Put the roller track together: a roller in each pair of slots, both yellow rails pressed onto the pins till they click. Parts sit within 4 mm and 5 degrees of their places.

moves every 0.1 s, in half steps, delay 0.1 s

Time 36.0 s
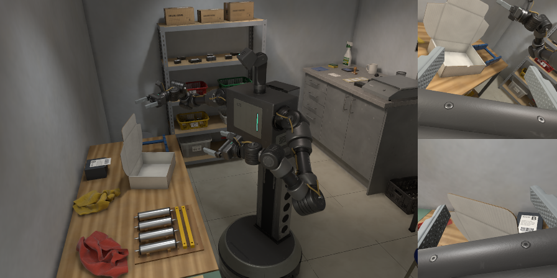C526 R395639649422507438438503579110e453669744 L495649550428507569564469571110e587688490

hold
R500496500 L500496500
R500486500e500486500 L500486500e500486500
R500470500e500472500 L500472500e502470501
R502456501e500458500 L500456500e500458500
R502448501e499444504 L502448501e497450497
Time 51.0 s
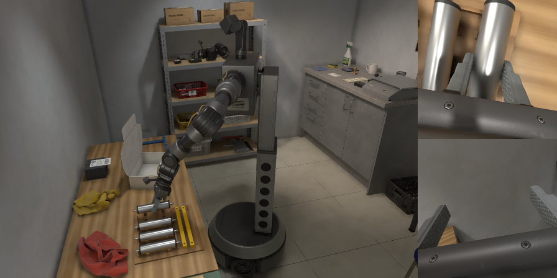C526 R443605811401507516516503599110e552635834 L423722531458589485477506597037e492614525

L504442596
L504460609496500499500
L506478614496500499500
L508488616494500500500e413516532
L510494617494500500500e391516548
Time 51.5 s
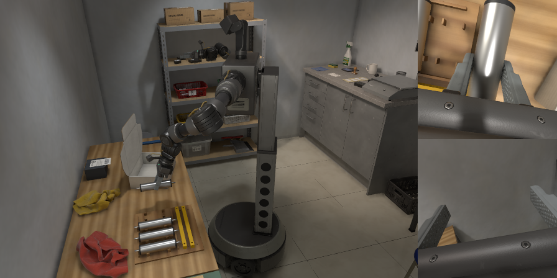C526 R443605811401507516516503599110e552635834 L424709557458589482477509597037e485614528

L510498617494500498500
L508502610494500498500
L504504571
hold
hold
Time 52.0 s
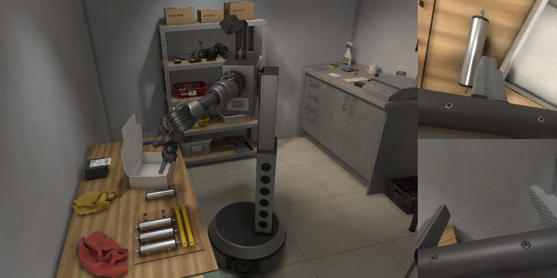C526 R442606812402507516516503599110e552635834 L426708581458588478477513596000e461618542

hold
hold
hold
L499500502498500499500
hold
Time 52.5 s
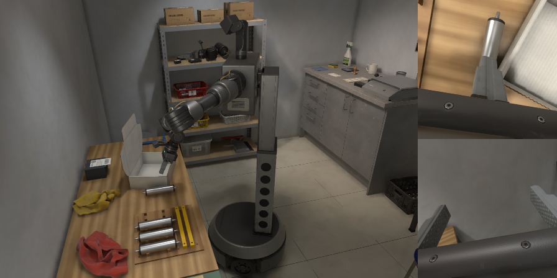C526 R443605811401507516516503599110e552635834 L426708581458588478477513596000e461618542

hold
hold
L491512491509500497540
L478524484520500496540
L470532477529502495540
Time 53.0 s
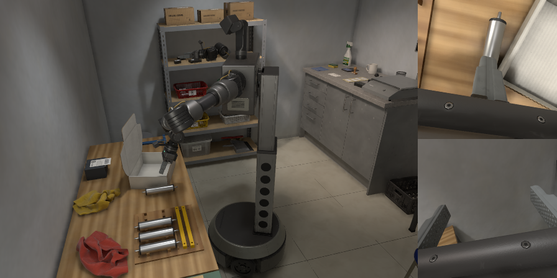C526 R443605811401507516516503599110e552635834 L426709581459589479477512597000e462618541

L468534477535504497539
L466536480535504497500
L466538487533502496500
L468540494526502498500
L470544494517502499500
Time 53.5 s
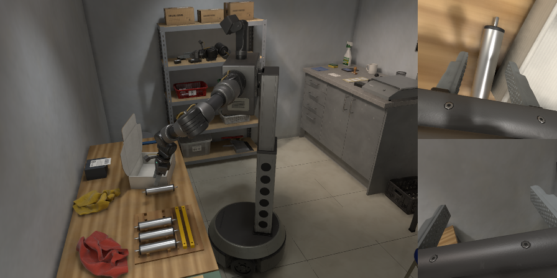C526 R443605811401507516516503599110e552635834 L417719576463593506478485596052e476619532

L475548498
L478548501
L484542503
L486536504
L489530503
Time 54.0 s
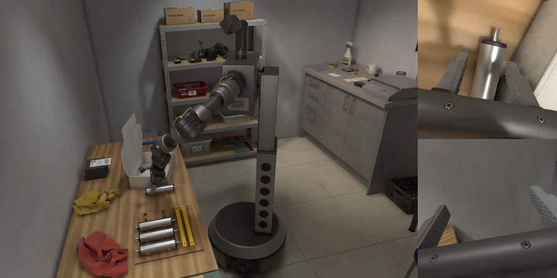C526 R443605811401507516516503599110e552635834 L411731576464592511479480596052e471625536

L492524504
L505516497
L515506492498500499500
L525502487
L534500486496500501500
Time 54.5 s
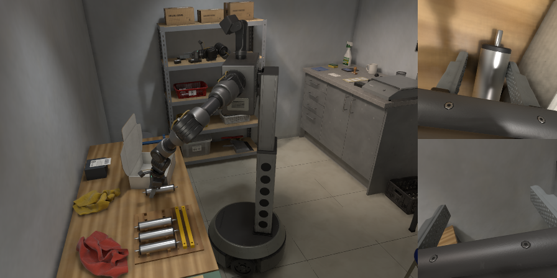C526 R443605811401507516516503599110e552635834 L412735575464593511479481596052e471626536

L539502485
L536502487496500499500
L534502488496500499500
L530502493
L525502496498500499500
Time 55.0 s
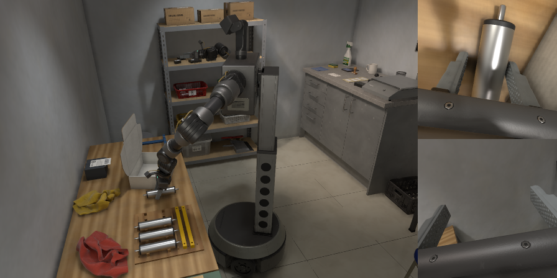C526 R443605811401507516516503599110e552635834 L420736572464593508479484596052e475625534

L516500497
L508500501
hold
hold
L500500500500500500460
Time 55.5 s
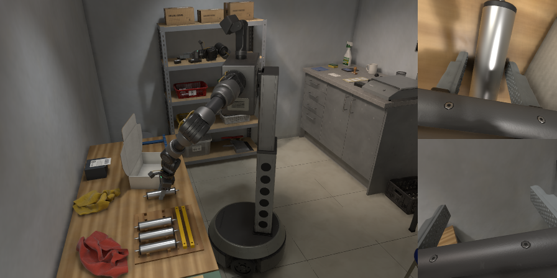C526 R443605811401507516516503599110e552635834 L424736572464593507479484597052e477625533

L500500500500500500460
L500500500500500500460
L500500500500500500462
hold
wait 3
L500480500
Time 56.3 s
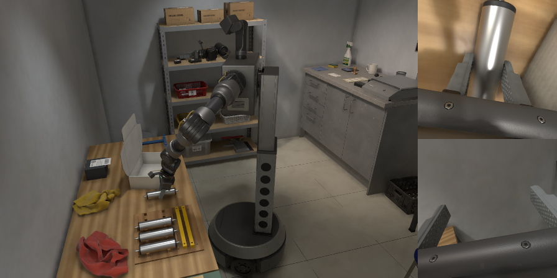C526 R443605811401507516516503599110e552635834 L424736572464593507479484597037e477625533

L500456500
L497428508
L501410522
L500406551e499468496
L501418578e474480508
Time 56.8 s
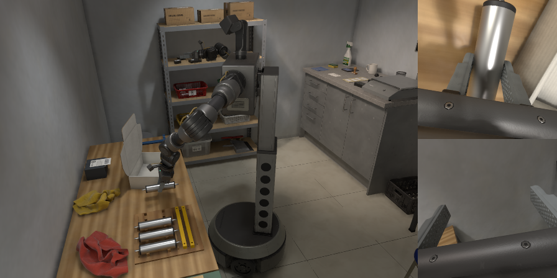C526 R443605811401507516516503599110e552635834 L424721574464593507479484596037e480618530

L498438601502500501500e447494527
L499454611e427504543
L499472618502500501500e409510558
L500482620502500501500e400514572
L501492623504500501500e398514586
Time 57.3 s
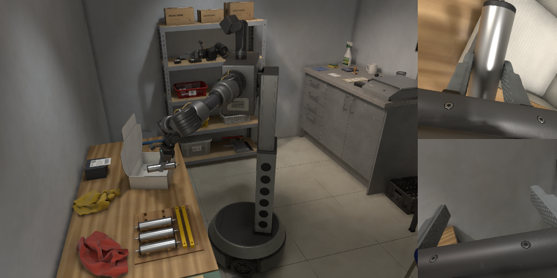C526 R443605811401507516516503599110e552635834 L424709600464593508479483596037e462619541

L501496625504500501500
L502498621506500502500
L501498623506498502500
L499498622508498501500
L498498621510500501500e439508615
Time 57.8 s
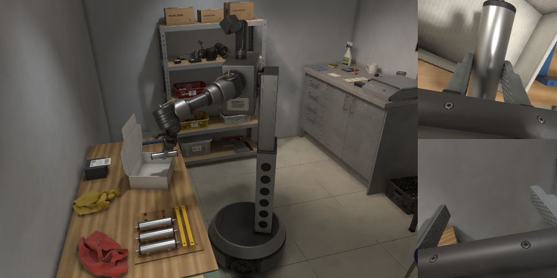C526 R443605811402507516516503599110e552635834 L424708631462592512478479595037e439623568

L496498621510500501500
L494498620508500503500
L489498621506498502500
L486498620504498501500
L478500617504500499500
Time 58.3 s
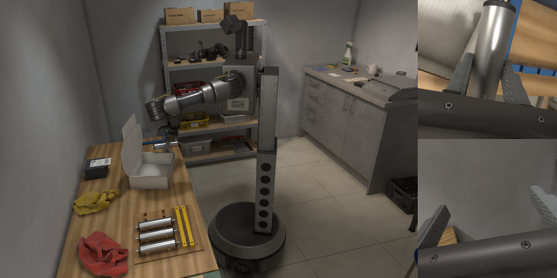C526 R443605811402507516516503599110e552635834 L421708662461590517478472594037e428625598

L472502615e487502601
L461502609504500501500e494498595
L449502608
L439502602
L432504596
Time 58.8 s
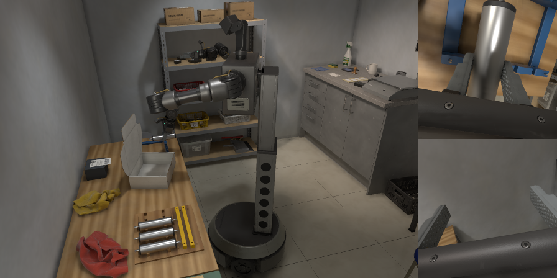C526 R443605811401507516516503599110e552635834 L413709688461590519478471593037e427626618

L425506591
L422506588
L428506577
L434506566
L448506550
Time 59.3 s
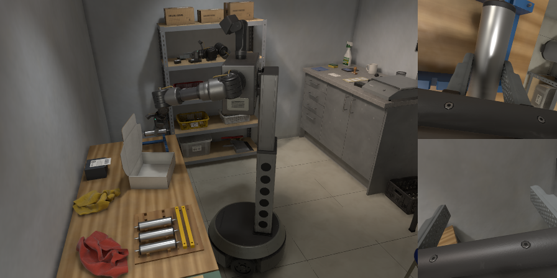C526 R443605812402507516516503599110e552635834 L394712713461590519478471593037e431628644

L460502533
L479500514
hold
hold
L499498497
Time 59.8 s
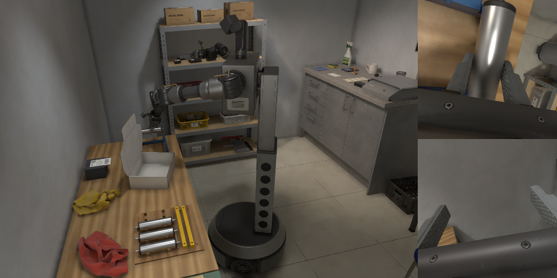C526 R443605812401507516516503599110e552635834 L387712719461590520478470593037e434628651

hold
hold
L501520498
L501542498
L500560500
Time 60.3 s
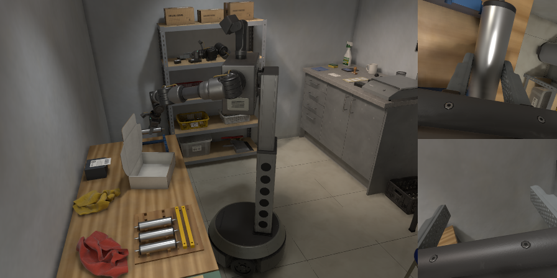C526 R443605812401507516516503599110e552635834 L387715719461590519478470593037e435631652

L499560502
L502554501
L500540500500500500500
L500530500
L502526501500500500516
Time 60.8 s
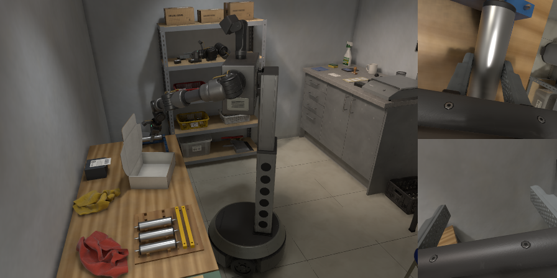C526 R443605812401507516516503599110e552635834 L387728719461590520478470593037e439638655

L500516500
hold
hold
L501500498
hold
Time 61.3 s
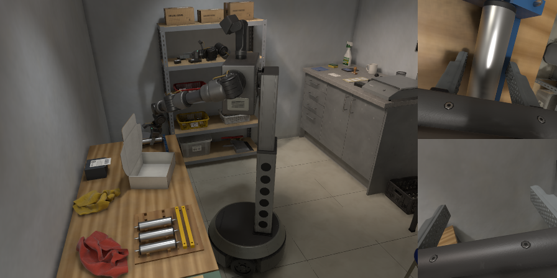C526 R443605812401507516516503599110e552635834 L387731719461590520478470593053e441641657

hold
L500500500
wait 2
L500480500
L501458498
L504432493
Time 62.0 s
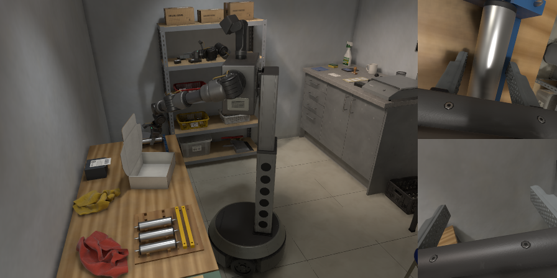C526 R443605812401507516516503599110e552635834 L387729719461590519478470593053e439638655

L513418481500500500503e459440451
L530416461
L548430438498500499505
L563450420
L568470411496500501500
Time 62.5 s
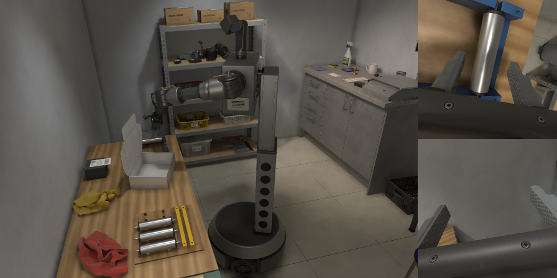C526 R443605812401507516516503599110e552635834 L393712712461590519478470593058e431627642

L565488399496500501500
L557496397496500501500
L547502391496500501500
L542504387494500500500e496494410
L535504383e502490406
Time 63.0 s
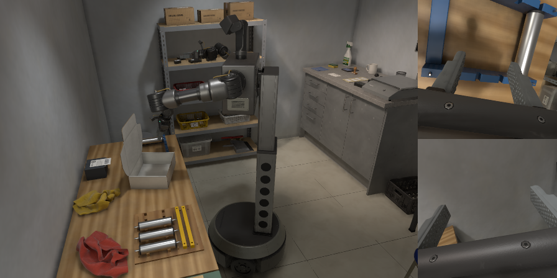C526 R443605812401507516516503599110e552635834 L408708685459590517479473594058e426625614

L528502383496498501500
L525502380496498501500
L522500383496500501500
L520502382496500501500
L518502384494500500500
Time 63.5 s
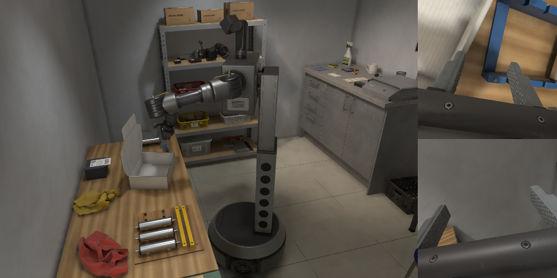C526 R443605811401507515516503599110e552635834 L415708655458590513479476595058e431624587

L518500384493500502500e539488395
L516500383491500501500
L514500389487498502500
L513500397480498502500
L513500399476498503500
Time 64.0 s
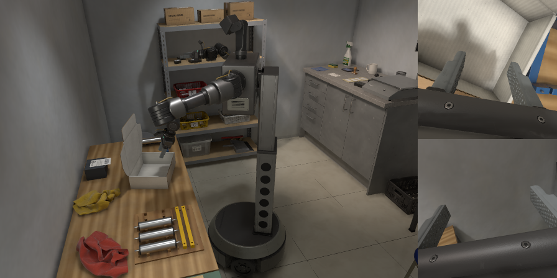C526 R443605811401507516516503599110e552635834 L419708626457590506478483596058e441621565

L511500396477498501500
L513500391481498500500
L516502383486498497500e568486415
L518504382490500499500e588486407
L516504381492500499500e602488408
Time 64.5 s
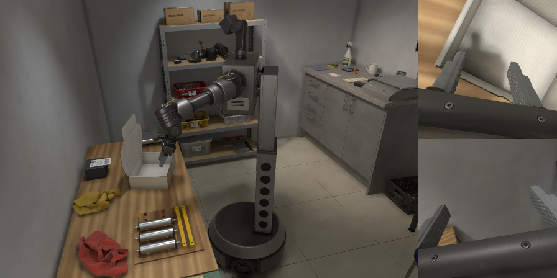C526 R443605812401507516516503599110e552635834 L423708599457590490477499597058e455618547

L516508383494500498500e611486413
L513510384496498499500
L515512385496500499500
L515512385
L514512382497500501500
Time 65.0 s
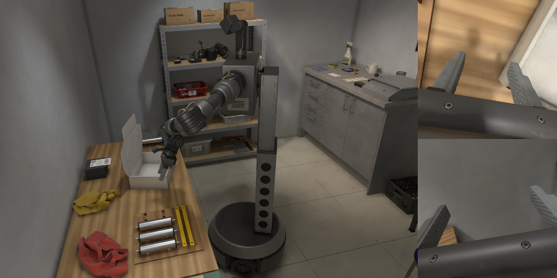C526 R443605811401507516516503599110e552635834 L427711569458590486477504597058e483615528

L516514383497500501500
L515516385
L514516387
L514516387
L514518387
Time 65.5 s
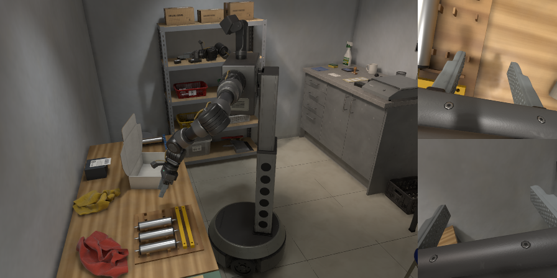C526 R443605811401507516516503599110e552635834 L430715540458590485477505597058e501611523

L511518396
L511516411498500499500
L508512431
L506510451
L502504475
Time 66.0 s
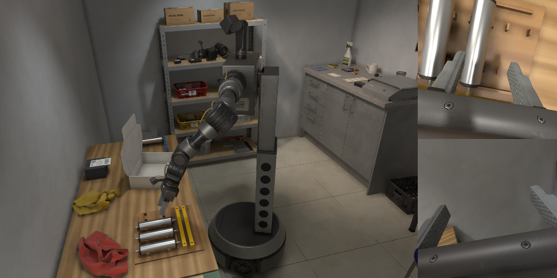C526 R443605811401507516516503599110e552635834 L433718519458590485477506597058e504609522

L503502492
hold
hold
hold
L489522496
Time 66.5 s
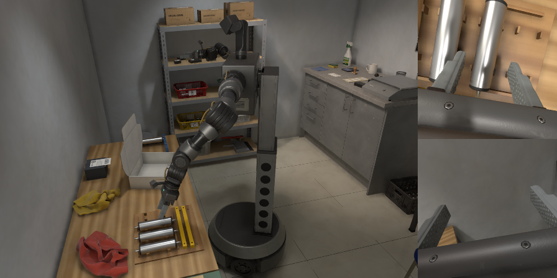C526 R443605811401507516516503599110e552635834 L434719515458590485477506597058e504609522

L479544493
L472558491
L473558491
L477546492
L487532496
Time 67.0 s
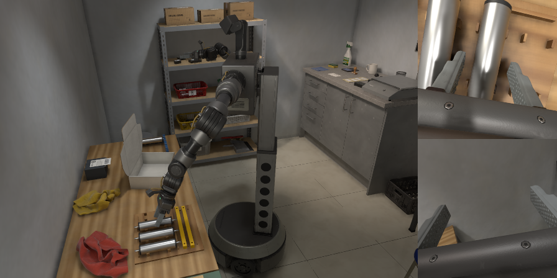C526 R443605811401507516516503599110e552635834 L428731513458590485477506597058e492617525

L494514498
L498504499
hold
L500500500500500500460
L500500500500500500460
L500500500500500500460
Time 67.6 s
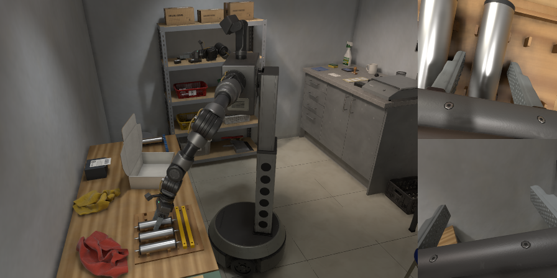C526 R443605811401507516516503599110e552635834 L427733513458590485477506597058e490618526

hold
L500500500500500500460
L500500500500500500490
L500500500500500500490
L500500500500500500490
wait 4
L500480500
L499458502
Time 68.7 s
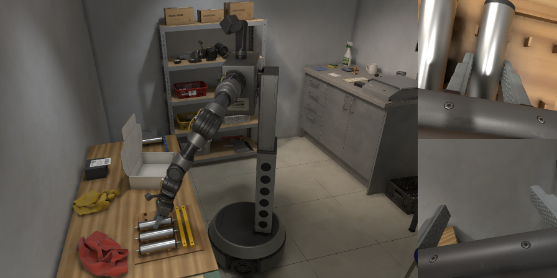C526 R443605811401507516516503599110e552635834 L427733513458590485477506597037e490618526

L499430508
L501412523
L502410551
L501420578
L503442600497500501500
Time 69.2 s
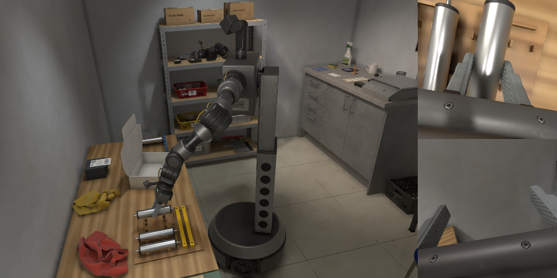C526 R443605811401507516516503599110e552635834 L427717517458590484477506597037e500611523

L501462610496500501500
L503480617
L505490620496500499500
L507496618494500498500
L505498618492500499500e406526530
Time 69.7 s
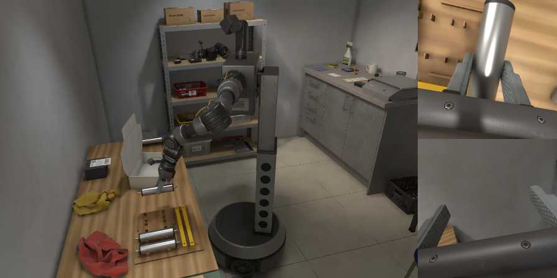C526 R443605811401507516516503599110e552635834 L428708548458589481477510597037e494612524

L506500620492500499500e381526547
L504500615490500499500e357528568
L506502603487500496500e341528592
L503500592485500495500e332512625
L503498587483500494500e322478662
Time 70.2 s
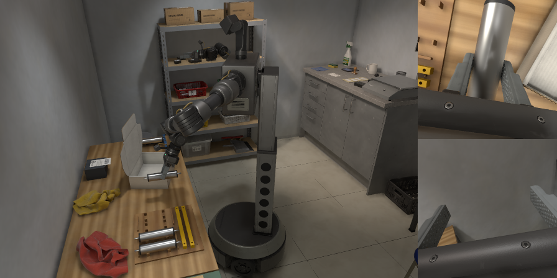C526 R443605811402507516516503599110e552635834 L430708576459588474477518596037e459618543

L503498592485500495500e327452697
L503494594487498496500e359448715
L504496602491498497500e395454720
L506496609492498497500e426460722
L506498616494500498500e457466711
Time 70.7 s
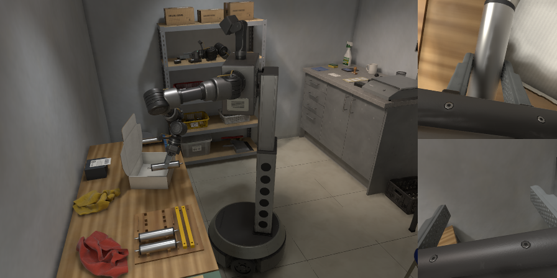C526 R443605812402507516516503599110e551635834 L430708600462586466478528593037e427607595

L506500616e484470688
L505500618496500499500e501482663
L503502617e511496632
L503502619e519490620
L499502616e528482619
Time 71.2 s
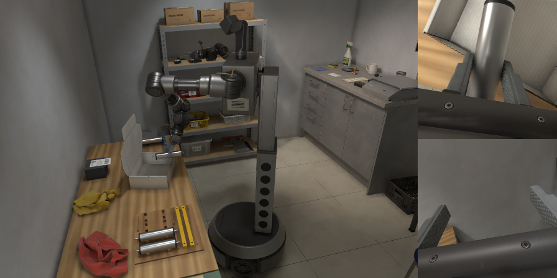C526 R443605812402507516516503599110e552635834 L431708630463585462478531592037e427603635

L495502616498500499500e530490605
L491502617e529498585
Re503500499 L484504617e530506575
L473506613e530512567
Re501498503 L462510608e525524552
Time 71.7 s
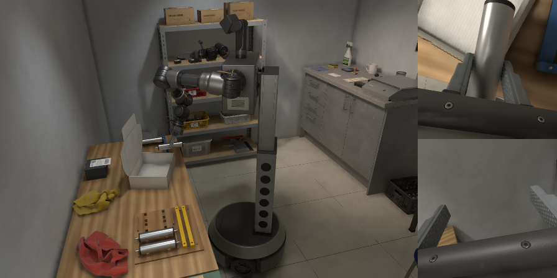C526 R443605812401507516516503599110e552635834 L428709660464585461478533592037e435604657

L448506601
L431510587
L416516575
L411516553e512552515
L413514528e504554499
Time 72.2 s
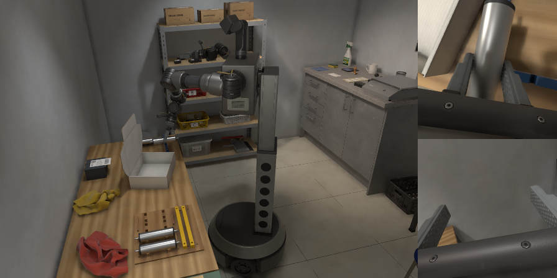C526 R443605812401507516516503599110e552635834 L415712681464585461478533592037e440610667

L429514506e501546496
L448510498e501530496
L472504495
L491500497
hold
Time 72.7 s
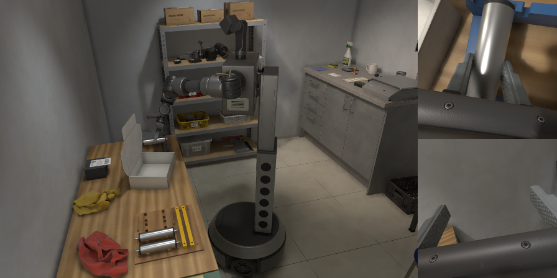C526 R443605811401507516516503599110e552635834 L399715685464585462478532592037e441620667

L500498500500500500500
hold
hold
L497504484
L493508470
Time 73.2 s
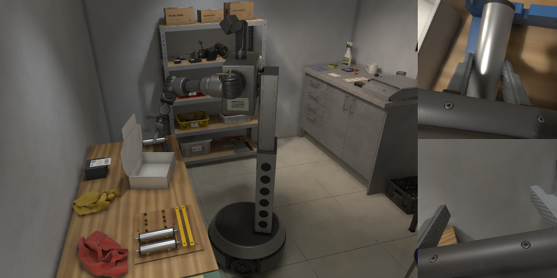C526 R443605811401507516516503599110e552635834 L399715685464585462478532592037e441620667

L492518466
L494526473
L496536486e500540487
L499540496e505550491
L502538501e509550497
